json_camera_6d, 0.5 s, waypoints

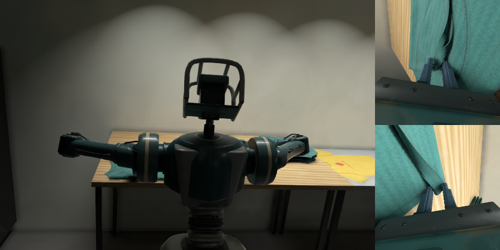R 250 194 1792, -12 39 91, -1 -92 39, 22. L -250 216 1594, -12 39 91, 1 92 -39, 22. Base. Camera 695, 7 -96 -28
{"right": {"position": [0.250, 0.194, 1.792], "rotation": [-0.993, -0.037, -0.113, -0.011, -0.920, 0.392], "gripper": 0.022}, "left": {"position": [-0.250, 0.216, 1.594], "rotation": [0.993, 0.036, 0.111, 0.011, 0.919, -0.395], "gripper": 0.022}, "base": [0.000, 0.000, 0.000]}

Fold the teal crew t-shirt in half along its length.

{"right": {"position": [0.252, 0.194, 1.774], "rotation": [-0.993, -0.037, -0.112, -0.010, -0.921, 0.390], "gripper": 0.026}, "left": {"position": [-0.248, 0.214, 1.577], "rotation": [0.993, 0.037, 0.112, 0.010, 0.919, -0.394], "gripper": 0.026}, "base": [0.000, 0.000, 0.000]}
